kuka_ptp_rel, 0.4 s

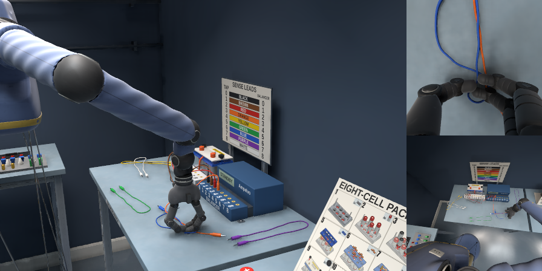R joints 65 75 -96 101 -61 -12 114, 567 -603 3, 0 1 -100, 100 -2 0, 0, tips 0 -7 158, 15 15 158, -15 6 161. Torso joints 931. Base. Camera 89 -1854 690, 39 89 -25, 91 -41 -2

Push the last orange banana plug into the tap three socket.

PTP_REL {A1 0.28, A2 0.32, A3 0.29, A4 0.52, A5 -0.58, A6 -0.01, A7 0.25}
SET_thumb({thumb_x 0.0, thumb_y 5.3, thumb_z -3.0})
SET_index({index_x 0.0, index_y -3.3, index_z -1.2})
SET_middle({middle_x 0.0, middle_y -4.2, middle_z -2.7})
